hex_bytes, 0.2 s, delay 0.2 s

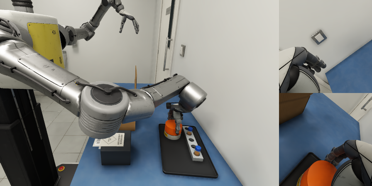R 184 421 586, 0 100 -2, -5 2 100, 72, tips 11 7 134, 26 95 135, 7 94 135, -11 44 64. L -80 16 1172, 0 100 0, -100 0 -3, 104, tips 9 10 133, 25 -112 135, 6 -113 135, -11 -113 131. Base. Camera 480, 2 40 92, 100 -4 0

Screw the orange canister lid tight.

8047FE7FC805802D0873D80080080080080080080080080080080A7F4800800800800800800000800800800800800800800800800800800800800800800
